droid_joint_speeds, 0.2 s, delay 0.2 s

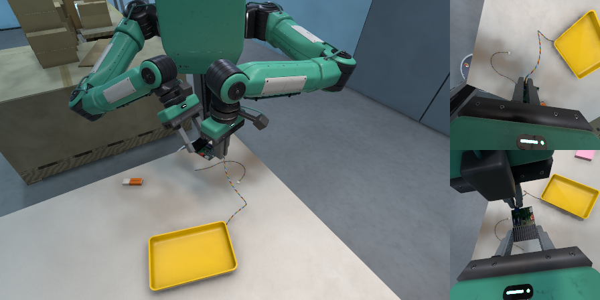R joints 62 19 -54 104 -122 87 14, 613 32 176, 32 45 -83, 81 -58 0, 50. L joints 85 26 -76 84 -92 99 110, 648 99 175, -5 -7 -100, 79 -61 0, 7. Torso joints 585. Camera 1131 130 617, -74 -3 -67, -4 100 0

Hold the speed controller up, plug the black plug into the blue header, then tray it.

[0.00, 0.00, 0.00, 0.00, 0.00, 0.00, 0.00, 0.64, 0.00, 0.00, 0.00, 0.00, 0.00, 0.00, 0.00, 0.73, 0.000]
